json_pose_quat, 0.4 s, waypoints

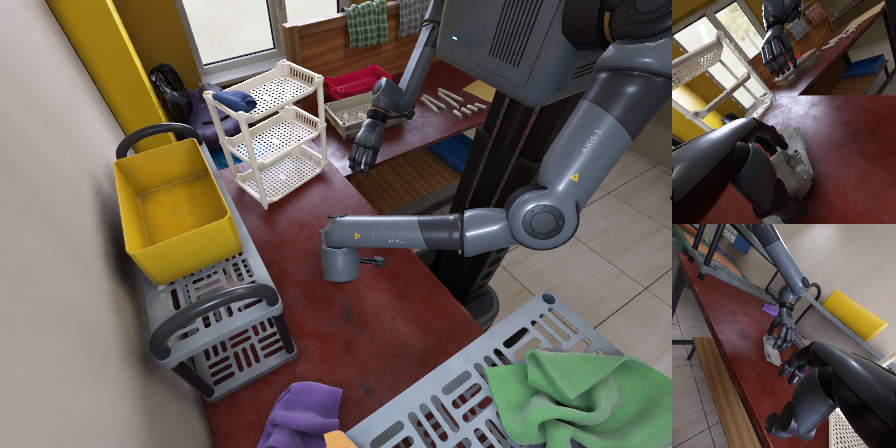R 227 -219 101, 21 14 -97, 80 54 25, 52, tips 17 13 123, 27 81 125, 6 81 124, -16 81 121. L 433 -23 25, -7 -20 -98, 30 93 -21, 67, tips 17 -4 124, 27 -88 125, 6 -88 125, -16 -88 121. Base. Camera 666 444 743, -29 -59 -75, -88 47 -3
{"right": {"position": [0.227, -0.219, 0.101], "rotation": [0.059, 0.467, 0.875, 0.112], "gripper": 0.052, "thumb": [0.017, 0.013, 0.123], "index": [0.027, 0.081, 0.125], "middle": [0.006, 0.081, 0.124], "ring": [-0.016, 0.081, 0.121]}, "left": {"position": [0.433, -0.023, 0.025], "rotation": [0.021, -0.156, -0.982, 0.103], "gripper": 0.067, "thumb": [0.017, -0.004, 0.124], "index": [0.027, -0.088, 0.125], "middle": [0.006, -0.088, 0.125], "ring": [-0.016, -0.088, 0.121]}, "base": [0.000, 0.000, 0.000]}

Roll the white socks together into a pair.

{"right": {"thumb": [0.017, 0.013, 0.124], "index": [0.027, 0.082, 0.124]}, "left": {"position": [0.432, -0.026, 0.023], "rotation": [0.019, -0.156, -0.984, 0.085], "gripper": 0.053, "thumb": [0.017, -0.012, 0.124], "index": [0.027, -0.080, 0.125], "middle": [0.006, -0.080, 0.125], "ring": [-0.016, -0.080, 0.121]}}
